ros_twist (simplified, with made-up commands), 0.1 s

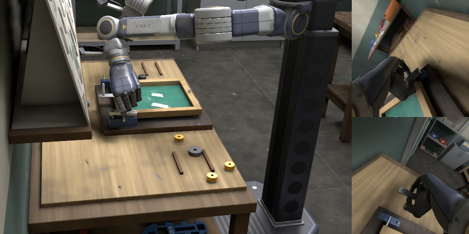R 544 -42 128, 20 0 -98, 2 -100 0, 5, tips 18 32 106, 18 61 108, 6 43 68, -10 41 60, -21 40 55. L 555 289 65, -19 0 -98, -2 -100 1, 6, tips 17 -32 106, 19 -60 109, 6 -45 63, -10 -43 56, -22 -42 51. Base. Camera 730 1577 727, -21 -86 -46, -98 21 5

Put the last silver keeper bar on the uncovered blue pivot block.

right_twist: {linear: {x: 0.000, y: 0.000, z: 0.000}, angular: {x: 0.00, y: 0.00, z: 0.00}}
right_gripper: {position: 0.003}
right_thumb: {thumb_x: 0.000, thumb_y: 0.000, thumb_z: 0.000}
right_index: {index_x: 0.000, index_y: 0.000, index_z: 0.000}
right_middle: {middle_x: 0.000, middle_y: 0.000, middle_z: 0.000}
right_ring: {ring_x: 0.000, ring_y: 0.000, ring_z: 0.000}
right_little: {little_x: 0.000, little_y: 0.000, little_z: 0.000}
left_twist: {linear: {x: 0.000, y: 0.000, z: 0.000}, angular: {x: 0.00, y: 0.00, z: 0.00}}
left_gripper: {position: 0.000}
left_thumb: {thumb_x: 0.000, thumb_y: 0.000, thumb_z: 0.000}
left_index: {index_x: 0.000, index_y: 0.000, index_z: 0.000}
left_middle: {middle_x: 0.000, middle_y: 0.000, middle_z: 0.000}
left_ring: {ring_x: 0.000, ring_y: 0.000, ring_z: 0.000}
left_little: {little_x: 0.000, little_y: 0.000, little_z: 0.000}
cmd_vel: {linear: {x: 0.000, y: 0.000}, angular: {z: 0.00}}
